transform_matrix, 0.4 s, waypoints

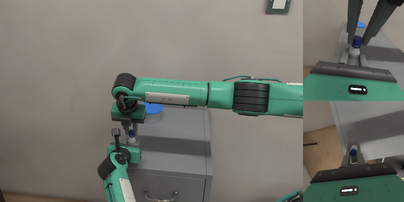R 742 130 100, 18 -19 -97, -73 -68 0, 20. L 750 121 41, 61 -75 -26, -77 -63 0, 29. Camera 48 561 673, 70 -53 -48, -60 -80 0
right matrix: 0.657 -0.733 0.176 0.742 -0.708 -0.680 -0.190 0.130 0.259 0.000 -0.966 0.100; gripper: 0.020
left matrix: 0.167 -0.774 0.611 0.750 -0.200 -0.633 -0.748 0.121 0.965 0.002 -0.260 0.041; gripper: 0.029

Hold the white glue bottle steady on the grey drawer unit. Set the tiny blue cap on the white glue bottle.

right matrix: 0.657 -0.733 0.175 0.743 -0.708 -0.680 -0.192 0.130 0.260 0.002 -0.966 0.098; gripper: 0.035
left matrix: 0.168 -0.773 0.611 0.750 -0.202 -0.634 -0.747 0.122 0.965 0.003 -0.263 0.040; gripper: 0.000
